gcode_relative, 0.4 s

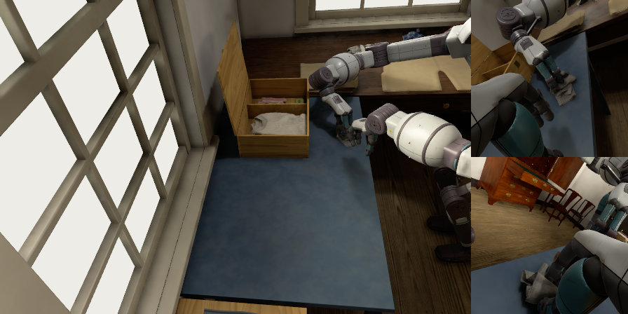R 659 11 33, -13 19 -97, -51 83 23, 18, tips 21 36 154, 30 74 155, 6 74 154. L 606 215 109, 0 0 -100, -47 88 0, 50, tips 21 -23 153, 30 -94 154, 5 -93 154. Base. Camera 829 1408 1156, 18 -72 -67, -98 -14 -11

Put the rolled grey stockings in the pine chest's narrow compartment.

T1 G91 G1 X-2.9 Y6.2 Z9.8 A-10.8 B-6.6 C0.3 S15.7
T1 M100 (middle) -0.1 0.2 1.0
T2 G91 G1 X0.0 Y0.0 Z0.0 A0.0 B0.0 C0.0 S50.5
